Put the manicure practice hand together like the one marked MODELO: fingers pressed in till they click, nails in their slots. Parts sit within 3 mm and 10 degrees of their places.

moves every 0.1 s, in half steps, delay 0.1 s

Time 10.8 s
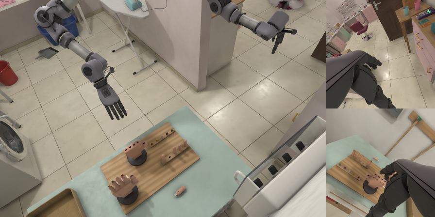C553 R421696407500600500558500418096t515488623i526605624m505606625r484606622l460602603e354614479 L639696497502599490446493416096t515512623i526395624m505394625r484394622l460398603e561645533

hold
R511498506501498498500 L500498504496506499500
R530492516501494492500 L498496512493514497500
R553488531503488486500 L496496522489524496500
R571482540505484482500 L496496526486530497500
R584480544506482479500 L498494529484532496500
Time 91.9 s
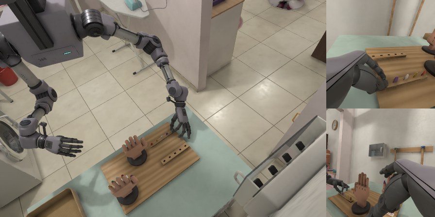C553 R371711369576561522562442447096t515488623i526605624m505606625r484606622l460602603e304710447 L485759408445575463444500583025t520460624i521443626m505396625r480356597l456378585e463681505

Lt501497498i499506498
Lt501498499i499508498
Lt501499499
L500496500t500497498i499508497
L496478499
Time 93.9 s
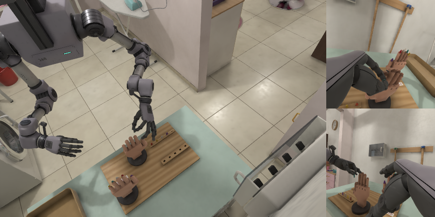C553 R371711369576561522562442447096t515488623i526605624m505606625r484606622l460602603e304710448 L440712383437563454440499580024t520461623i521448624m505396625r480356597l456378585e444696506

L470472450497500503500
L485496466499500504500
L494508487
L499504497
hold
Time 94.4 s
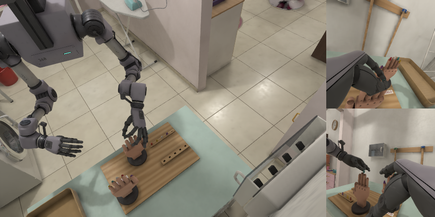C553 R371711369576561522562442447096t515488623i526605624m505606625r484606622l460602603e304710447 L433706372435560453440498580024t520461623i521448624m505396625r480356597l456378585e431706490

hold
L503504497499498497500
L502510494500498496500
L501512492501498496500
L503510493501498496500
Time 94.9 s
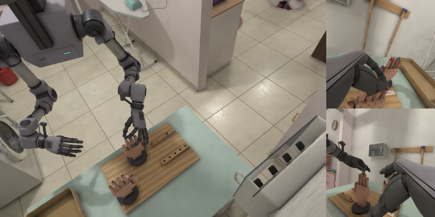C553 R371711369576561522562442447096t515488623i526605624m505606625r484606622l460602603e304710447 L433707371437561452440500580024t520461623i521448624m505396625r480356597l456378585e429706489

L503508497
L502506501
L504504501
L504502501
L502502501
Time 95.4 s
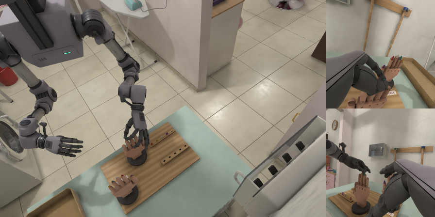C553 R371711369576561522562442447096t515488623i526605624m505606625r484606622l460602603e304710447 L434709370438562452439500579024t520461623i521448624m505396625r480356597l456378585e428707488

L501504503
L498504499504500495500
L497502497508500490500
L497500497505500491500
hold
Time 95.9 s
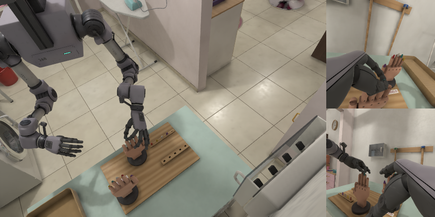C553 R371711369576561522562442447096t515488623i526605624m505606625r484606622l460602603e304710447 L434710370441566454439500579024t520461623i521448624m505396625r480356597l456378585e426707487

hold
hold
L495502496505500491500
L493504495512500485500
L493504495509500488500
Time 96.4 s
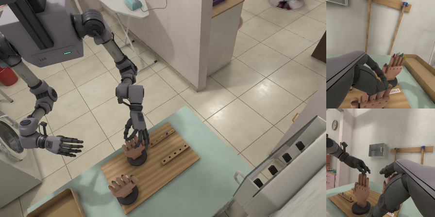C553 R371711369576561522562442447096t515488623i526605624m505606625r484606622l460602603e304710447 L433710370444570456439501579024t521461623i521448624m505396625r480356597l456378585e423708485

hold
hold
L502500501
Lt500506500i501494501
Lt501512499
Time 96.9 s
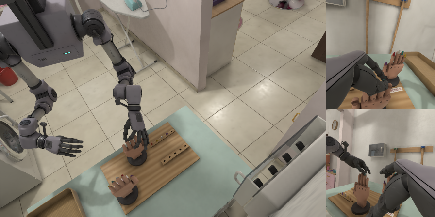C553 R371711369576561522562442447096t515488623i526605624m505606625r484606622l460602603e304710447 L433711370446573458439501579024t520461623i521448624m505396625r480356597l456378585e419709481

Lt502511498i501494500
Lt500509500i501494500
Lt499502502i501492501
Lt499499502
hold
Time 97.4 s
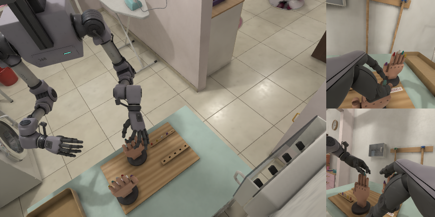C553 R371711369576561522562442447096t515488623i526605624m505606625r484606622l460602603e304710447 L433711370446573458439501579042t521474624i522437625m505396625r480356597l456378585e419709481

hold
hold
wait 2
L507482505
L517468513
L538486525
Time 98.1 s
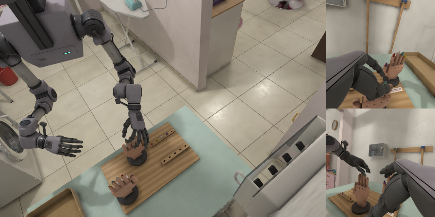C553 R371711369576561522562442447096t515488623i526605624m505606625r484606622l460602603e304710447 L434708371446573458439501579041t521472624i522435625m505396625r480356597l456378585e421709482

L553520539
L561546547503502499500
L565558548
L566562546
L564564546
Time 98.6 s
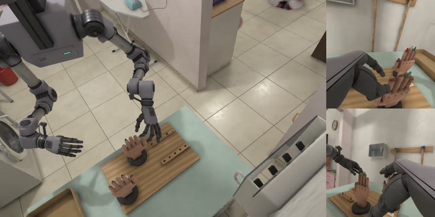C553 R371711369576561522562442447096t515488623i526605624m505606625r484606622l460602603e304710447 L449717381446574459440500580041t521472624i522435625m505396625r480356597l456378585e444698499

L562564545500502500500
L560564544
L558568543
L558574543
L555574540500502500500
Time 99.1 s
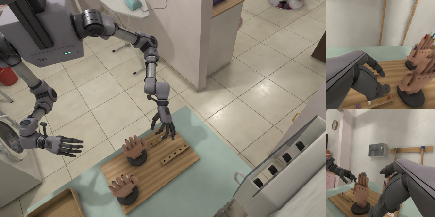C553 R371711369576561522562442447096t515488623i526605624m505606625r484606622l460602603e304710447 L465735393446574460441500581041t521472624i522435625m505396625r480356597l456378585e457684511

L554574538
L549572535
L544572531503500499500
L523558517
L505546504
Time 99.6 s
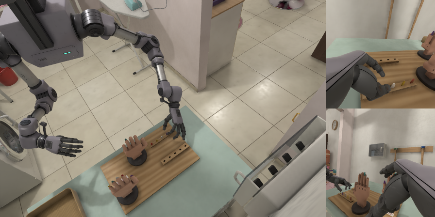C553 R371711369576561522562442447096t515488623i526605624m505606625r484606622l460602603e304710447 L479754403446574461442500581041t521472624i522435625m505396625r480356597l456378585e460682509

L496526499
hold
hold
hold
Lt499494500i499506500
